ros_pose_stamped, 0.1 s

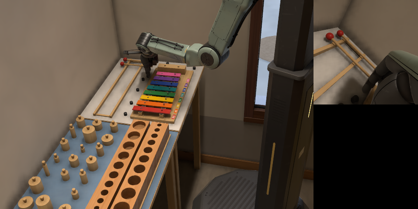R 644 -69 779, 1 -2 -100, 57 -82 2, 14, tips 20 32 148, 21 79 150, 8 53 90, -14 49 79. Base. Camera -510 1148 1814, 54 -59 -60, -77 -63 -8
pose: {position: {x: 0.6441, y: -0.0688, z: 0.7791}, orientation: {x: 0.954, y: 0.299, z: 0.003, w: 0.011}}
gripper: {position: 0.0142}
thumb: {thumb_x: 0.0195, thumb_y: 0.0324, thumb_z: 0.1485}
index: {index_x: 0.0206, index_y: 0.0789, index_z: 0.1499}
middle: {middle_x: 0.0082, middle_y: 0.0525, middle_z: 0.0900}
ring: {ring_x: -0.0135, ring_y: 0.0485, ring_z: 0.0795}
base: {forward: 0.0000, left: 0.0000, turn_left: 0.000}

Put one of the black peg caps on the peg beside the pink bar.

pose: {position: {x: 0.6515, y: -0.0681, z: 0.7679}, orientation: {x: 0.954, y: 0.298, z: 0.003, w: 0.010}}
gripper: {position: 0.0115}
thumb: {thumb_x: 0.0195, thumb_y: 0.0347, thumb_z: 0.1482}
index: {index_x: 0.0206, index_y: 0.0776, index_z: 0.1499}
middle: {middle_x: 0.0082, middle_y: 0.0525, middle_z: 0.0901}
ring: {ring_x: -0.0138, ring_y: 0.0485, ring_z: 0.0801}
base: {forward: 0.0001, left: 0.0000, turn_left: 0.000}
